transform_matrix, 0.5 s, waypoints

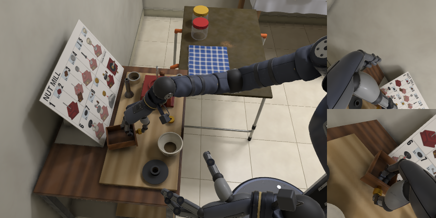R 663 -210 67, 1 0 -100, 99 14 1, 27, tips 15 26 124, 24 68 125, 6 68 125, -10 42 56, -22 41 51. L 535 100 362, 54 -84 -9, -79 -54 29, 96, tips 15 12 123, 21 -106 124, 4 -106 125, -13 -107 122, -28 -104 102. Base. Camera 598 330 900, -4 -60 -80, -100 7 -1
right matrix: -0.136 0.991 0.009 0.663 0.991 0.136 0.005 -0.210 0.004 0.010 -1.000 0.067; gripper: 0.027; thumb: 0.015 0.026 0.124; index: 0.024 0.068 0.125; middle: 0.006 0.068 0.125; ring: -0.010 0.042 0.056; little: -0.022 0.041 0.051
left matrix: 0.287 -0.792 0.539 0.535 0.085 -0.539 -0.838 0.100 0.954 0.286 -0.087 0.362; gripper: 0.096; thumb: 0.015 0.012 0.123; index: 0.021 -0.106 0.124; middle: 0.004 -0.106 0.125; ring: -0.013 -0.107 0.122; little: -0.028 -0.104 0.102
base: 0.000 0.000 0.000

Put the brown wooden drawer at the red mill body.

right matrix: 0.249 0.969 0.008 0.652 0.969 -0.249 -0.001 -0.217 0.001 0.008 -1.000 0.070; gripper: 0.012; thumb: 0.016 0.042 0.120; index: 0.023 0.059 0.123; middle: 0.006 0.059 0.122; ring: -0.011 0.042 0.056; little: -0.021 0.041 0.052
left matrix: 0.286 -0.792 0.539 0.535 0.085 -0.539 -0.838 0.100 0.954 0.286 -0.087 0.362
